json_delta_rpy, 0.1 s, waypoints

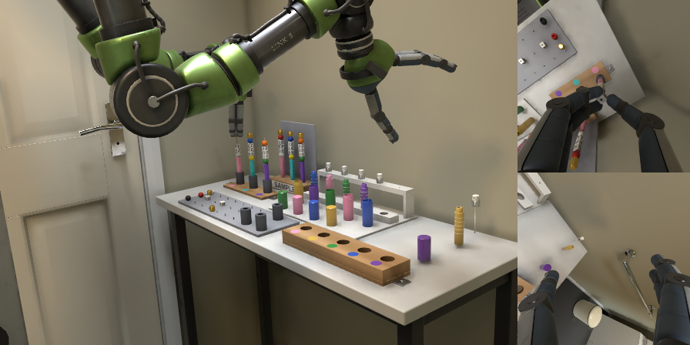R 579 -348 300, 78 -24 -58, 47 -39 79, 126, tips 0 -75 146, 12 74 147, -12 74 147. L 657 365 167, -5 9 -99, 61 79 4, 4, tips 0 12 146, 12 -10 147, -12 -8 147. Base. Camera -174 -952 416, 55 80 -24, 81 -58 -7

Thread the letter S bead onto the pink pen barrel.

{"right": {"position": {"x": -0.2, "y": 0.0, "z": 0.1}, "index": {"index_x": 0.0, "index_y": -0.1, "index_z": 0.0}, "middle": {"middle_x": 0.0, "middle_y": -0.1, "middle_z": 0.0}}, "left": {"position": {"x": -0.3, "y": -0.4, "z": -11.9}, "rotation": {"roll": 0.7, "pitch": -0.1, "yaw": -1.9}, "grip": 0.00, "thumb": {"thumb_x": 0.0, "thumb_y": -4.2, "thumb_z": -1.6}, "index": {"index_x": 0.0, "index_y": 4.3, "index_z": -1.8}, "middle": {"middle_x": 0.0, "middle_y": 2.4, "middle_z": -1.0}}, "base": {"forward": 0.0, "left": -0.3, "turn_left": 0.0}}
